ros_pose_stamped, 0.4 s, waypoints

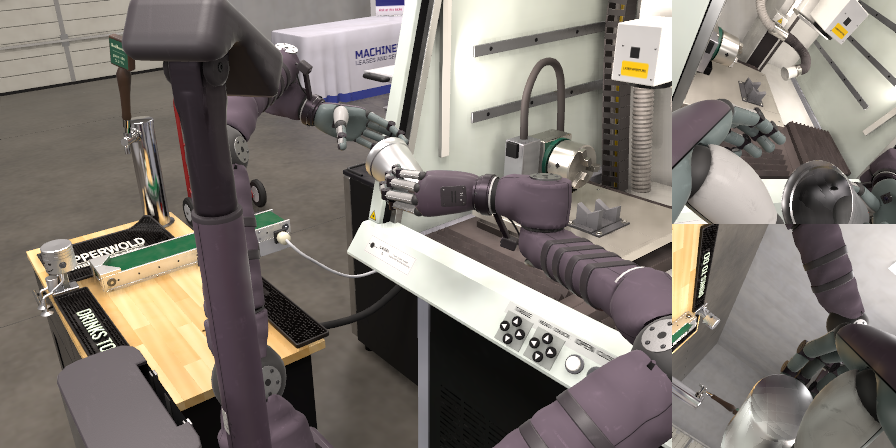R 425 239 411, 19 98 -3, -98 19 -5, 57, tips 14 3 141, 22 75 141, 4 76 141, -13 68 136, -28 69 121. L 444 370 450, -15 -94 -32, -98 11 15, 114, tips 15 24 137, 21 -109 141, 4 -109 140, -13 -110 136, -28 -111 118. Camera -254 -581 820, 49 77 -41, 83 -56 -6
right_pose: {position: {x: 0.4248, y: 0.2392, z: 0.4105}, orientation: {x: -0.470, y: 0.541, z: 0.431, w: 0.549}}
right_gripper: {position: 0.0573}
right_thumb: {thumb_x: 0.0143, thumb_y: 0.0030, thumb_z: 0.1405}
right_index: {index_x: 0.0215, index_y: 0.0749, index_z: 0.1409}
right_middle: {middle_x: 0.0040, middle_y: 0.0757, middle_z: 0.1411}
right_ring: {ring_x: -0.0128, ring_y: 0.0675, ring_z: 0.1359}
right_little: {little_x: -0.0277, little_y: 0.0695, little_z: 0.1205}
left_pose: {position: {x: 0.4444, y: 0.3697, z: 0.4505}, orientation: {x: 0.573, y: -0.575, z: 0.343, w: 0.472}}
left_gripper: {position: 0.1142}
left_thumb: {thumb_x: 0.0151, thumb_y: 0.0244, thumb_z: 0.1374}
left_index: {index_x: 0.0210, index_y: -0.1092, index_z: 0.1406}
left_middle: {middle_x: 0.0040, middle_y: -0.1093, middle_z: 0.1405}
left_ring: {ring_x: -0.0125, ring_y: -0.1100, ring_z: 0.1359}
left_little: {little_x: -0.0281, little_y: -0.1111, little_z: 0.1181}

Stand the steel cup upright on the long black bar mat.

right_pose: {position: {x: 0.4254, y: 0.2417, z: 0.4116}, orientation: {x: -0.472, y: 0.537, z: 0.433, w: 0.549}}
right_gripper: {position: 0.0424}
right_thumb: {thumb_x: 0.0141, thumb_y: 0.0330, thumb_z: 0.1355}
right_index: {index_x: 0.0201, index_y: 0.0540, index_z: 0.1357}
right_middle: {middle_x: 0.0039, middle_y: 0.0616, middle_z: 0.1368}
right_ring: {ring_x: -0.0124, ring_y: 0.0644, ring_z: 0.1351}
right_little: {little_x: -0.0277, little_y: 0.0693, little_z: 0.1205}
left_pose: {position: {x: 0.4452, y: 0.3695, z: 0.4506}, orientation: {x: 0.572, y: -0.572, z: 0.345, w: 0.477}}
